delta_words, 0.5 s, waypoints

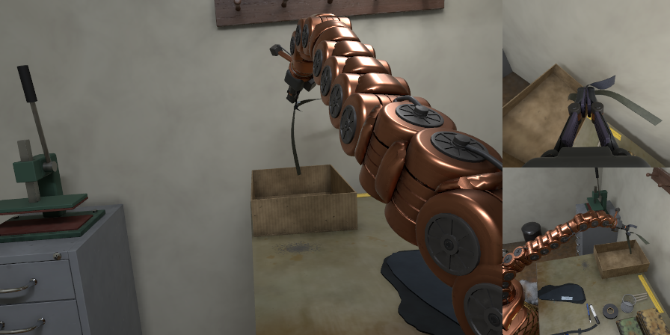R 116 50 1186, -13 55 83, 72 -52 46, 1. Camera 1134, -2 21 98, 100 8 0

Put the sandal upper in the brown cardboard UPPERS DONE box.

R right 1 down 189 away 2 tipnear 13 tipright 2 close 1
